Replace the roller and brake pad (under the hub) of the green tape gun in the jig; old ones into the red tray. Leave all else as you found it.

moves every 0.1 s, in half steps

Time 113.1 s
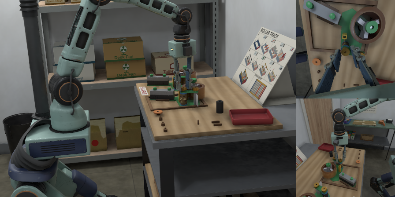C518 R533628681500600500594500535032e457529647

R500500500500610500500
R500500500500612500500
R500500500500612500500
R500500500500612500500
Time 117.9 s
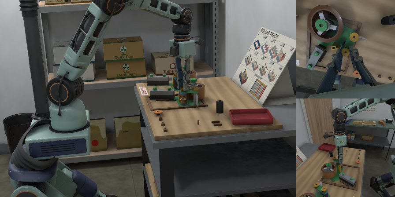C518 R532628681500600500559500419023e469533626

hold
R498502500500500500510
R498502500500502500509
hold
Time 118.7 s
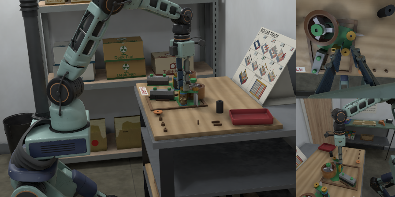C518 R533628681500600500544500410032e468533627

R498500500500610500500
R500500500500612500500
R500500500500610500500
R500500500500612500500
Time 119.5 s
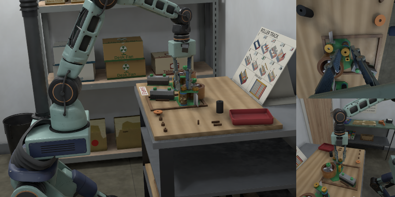C518 R532628681500600500403500475032e462530636

R502500500500610500500
R500500500500612500500
R500500500500612500500
R500500500502610500500
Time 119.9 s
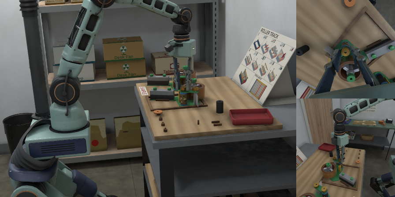C518 R532628681500600500417500555032e460529639

R500500500502612500500
R500500500500610500500
R500500500500610500500
R500500500500612500500
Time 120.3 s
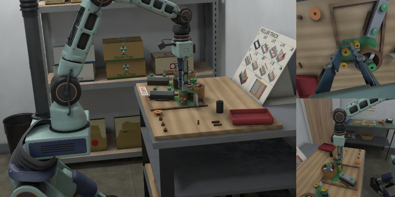C518 R532628681500600500484500599032e459529642

R500500500500612500500
R500500500500612500500
R500500500502610500500
R500500500502610500500
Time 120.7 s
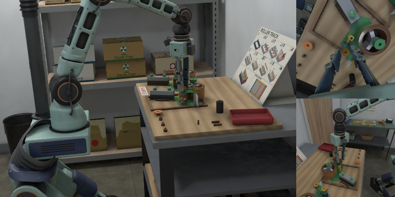C518 R532628681500600500554500584032e457529645

R500500500500612500500
R500500500500612500500
R500500500500612500500
R500500500502612500500
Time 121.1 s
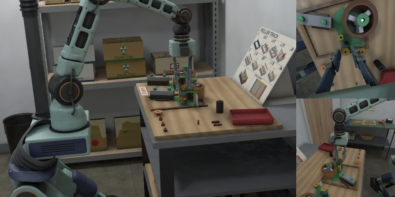C518 R532628681500600500600500505032e456529648

R500500500502612500500
R500500500500610500500
R500500500500610502500
R500500500500596500500
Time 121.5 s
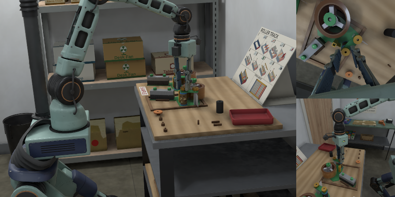C518 R533628681500600500572500430032e455529650

R500500500500556500500
R500500502500518500500
hold
R500500500500500500483
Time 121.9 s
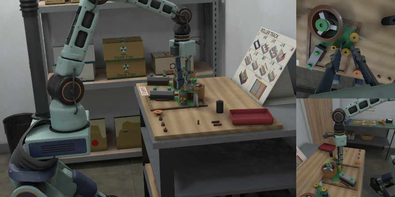C518 R533628681500600500560500420032e455529651

hold
hold
hold
hold
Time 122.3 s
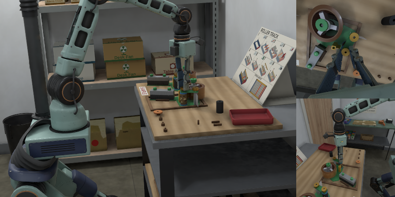C518 R533628681500600500560500420023e455529651

hold
R500500500500486500500
R500500500500444500500
R500500500500406500500
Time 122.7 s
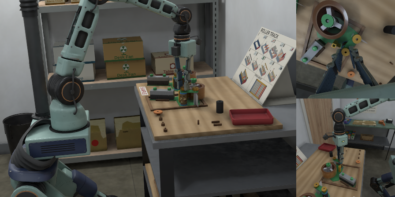C518 R533628681500600500580500439023e455529650

R500500500500392500500
R500500500500388500500
R500500500500388500500
R500500500500390498500
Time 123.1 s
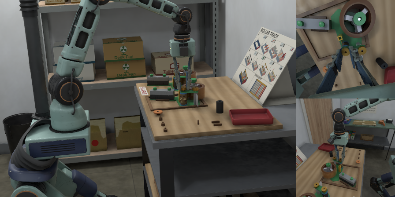C518 R533628681500600500600500508023e456529648

R500500500500388498500
R500500500500388500500e508500481
R500500500500388500500
R500500500500390498500
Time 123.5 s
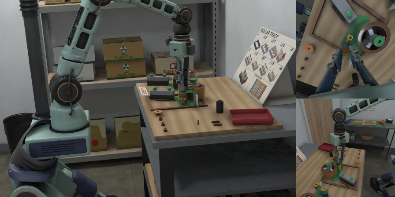C518 R532628681500600500561500579023e458529645

R500500500500388498500
R500500500500386500500
R500500500500390500500
R500500500500388500500
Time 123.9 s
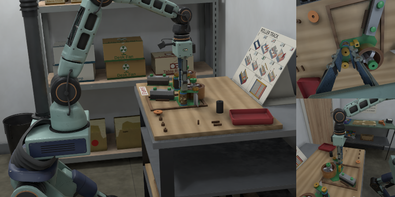C518 R532628681500600500482500598023e459529642

R500502500498390500500
R500502500498390500500
R500502500500386500500
R500500500500390500500
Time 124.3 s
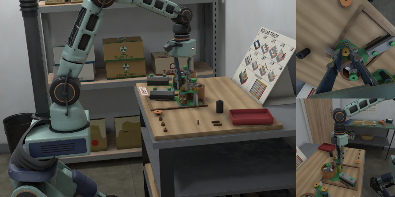C518 R532627681500600500410500544023e460529639

R500502500500388500500
R500502500500388500500
R498502500500388498500
R498502500500390498500
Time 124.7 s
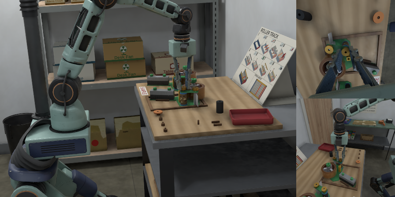C518 R532627681500600500407500462023e462530636

R498502500500388500500
R498502500498388500500
R498502500498388500500e513506476
R498502500500390500500
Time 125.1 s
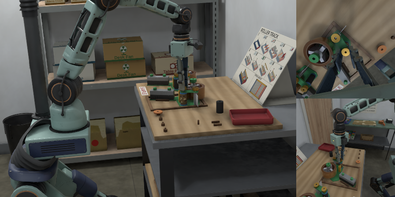C518 R532627681500600500465500406023e464531633

R498502500500390502500
R498502500500388500500
R498502500500388500500
R498502500498402500500
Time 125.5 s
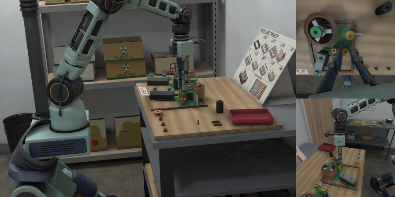C518 R532627682501600500538500407023e467532628

R498502500498446502500
R498502500500482502500
R498502500500498500500
hold
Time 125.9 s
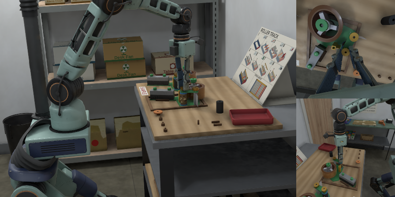C518 R532627682500600500559500419023e468533626

hold
R498502500500500500510
R498502500500500500509
hold
hold
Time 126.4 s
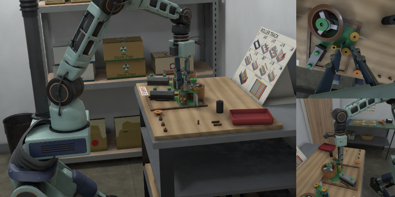C518 R532628682500600500559500420032e468533626

R502500500500516500500
R502500500500556502500
R500500500500594502500
R500500500500608500500
